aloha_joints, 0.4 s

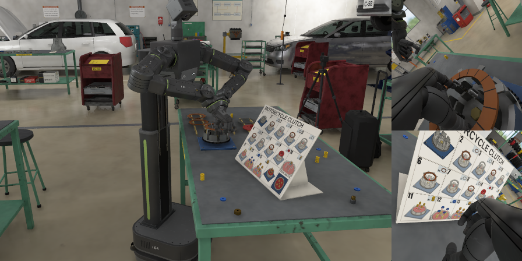R joints 55 78 -78 125 37 -54 63, 454 -299 1008, 0 1 -100, 100 0 0, 20, tips 14 17 90, 14 62 92, 5 37 62, -8 34 56, -18 33 50. L joints 68 34 -113 123 28 -31 36, 308 -37 941, 2 -16 -99, -17 97 -16, 43, tips 13 -4 106, 13 -84 105, 5 -36 63, -8 -34 56, -18 -33 51. Torso joints 854. Base. Camera 975 -1692 1504, -41 86 -31, 90 43 0
[1.184, 0.600, -1.970, 2.154, 0.481, -0.542, 0.627, 0.54, 0.013, -0.004, 0.106, 0.013, -0.084, 0.105, 0.005, -0.036, 0.063, -0.008, -0.034, 0.056, -0.018, -0.033, 0.051, 0.958, 1.357, -1.362, 2.179, 0.653, -0.950, 1.105, 0.25, 0.014, 0.017, 0.090, 0.014, 0.062, 0.092, 0.005, 0.037, 0.062, -0.008, 0.034, 0.056, -0.018, 0.033, 0.050, 0.854, 0.000, 0.000, 0.000]

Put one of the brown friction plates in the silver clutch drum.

[1.158, 0.591, -1.973, 2.120, 0.458, -0.524, 0.626, 1.00, 0.015, 0.022, 0.098, 0.015, -0.116, 0.086, 0.005, -0.036, 0.062, -0.008, -0.034, 0.056, -0.018, -0.033, 0.051, 0.958, 1.355, -1.362, 2.174, 0.656, -0.947, 1.102, 0.26, 0.014, 0.017, 0.090, 0.014, 0.062, 0.092, 0.005, 0.036, 0.061, -0.009, 0.034, 0.055, -0.018, 0.033, 0.050, 0.854, 0.000, 0.000, 0.000]
